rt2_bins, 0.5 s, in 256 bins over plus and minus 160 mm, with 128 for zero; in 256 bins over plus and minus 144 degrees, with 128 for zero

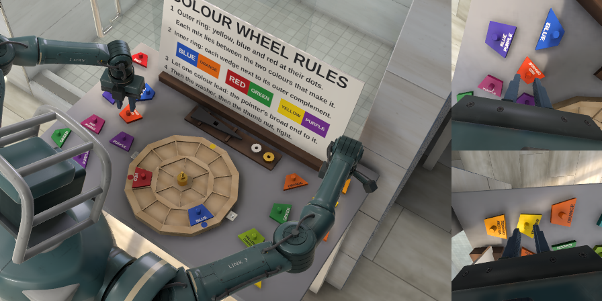R 612 -365 47, 0 1 -100, -99 -17 0, 27. L 524 252 51, 0 1 -100, 33 -94 -1, 27. Base. Camera -205 -528 1401, 47 29 -83, 56 -83 4

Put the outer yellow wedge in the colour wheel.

0 128 128 109 128 128 128 193 128 128 128 128 128 128 191 128 128 128
